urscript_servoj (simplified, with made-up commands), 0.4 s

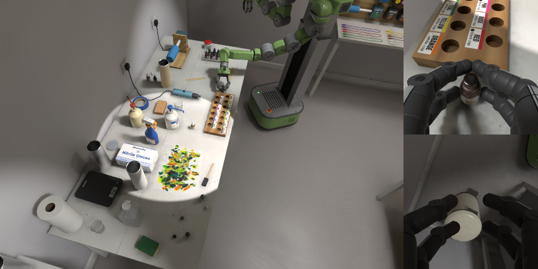R joints 78 -7 87 34 115 153 -53, 171 -634 89, 0 0 -100, 0 100 0, 28, tips 18 -22 146, 18 22 147, -18 22 147, -18 -22 147. L joints -16 39 13 42 -21 -108 -151, 696 239 40, 27 78 -57, 94 -33 0, 0, tips 18 8 146, 18 -5 146, -18 -19 146, -18 18 146. Torso joints 579. Base. Camera 1212 1461 1328, -16 -55 -82, -96 27 1
right: servoj([1.3698, -0.1167, 1.5246, 0.5954, 2.0154, 2.6742, -0.9256])
right: rq_move(199)
right: set_thumb([0.018, -0.022, 0.146])
right: set_index([0.018, 0.022, 0.147])
right: set_middle([-0.018, 0.022, 0.147])
right: set_ring([-0.018, -0.022, 0.147])
left: servoj([-0.2730, 0.6807, 0.2280, 0.7291, -0.3583, -1.8920, -2.6277])
left: rq_move(255)
left: set_thumb([0.018, 0.008, 0.146])
left: set_index([0.018, -0.005, 0.146])
left: set_middle([-0.018, -0.019, 0.146])
left: set_ring([-0.018, 0.018, 0.146])
set_torso([0.579])
set_base([0.000, 0.000, 0.0000])

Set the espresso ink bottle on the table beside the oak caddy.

right: rq_move(198)
left: servoj([-0.2701, 0.6497, 0.2792, 0.7761, -0.2958, -1.9490, -2.6542])
left: set_thumb([0.018, 0.005, 0.145])
left: set_index([0.018, -0.002, 0.145])
left: set_middle([-0.018, -0.014, 0.145])
left: set_ring([-0.018, 0.014, 0.145])
set_base([0.000, 0.000, -0.0001])
